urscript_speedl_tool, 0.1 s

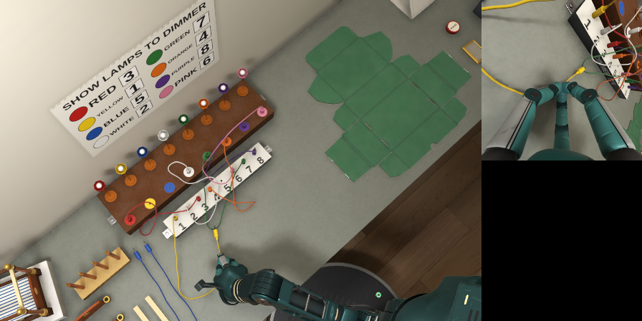R -54 1394 146, -29 76 58, 62 -32 72, 0, tips 0 -7 155, 5 3 154, -6 4 155. Base. Camera 2211, 0 96 30, 100 0 0

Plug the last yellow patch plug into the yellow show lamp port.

speedl(in_tool([-0.067, -0.036, -0.003, 0.00, 0.00, 0.00]), a=5)
rq_move(230)
set_thumb([0.000, 0.001, 0.010])
set_index([0.000, 0.000, 0.000])
set_middle([0.000, 0.000, 0.000])
set_base([0.000, 0.000, 0.00])
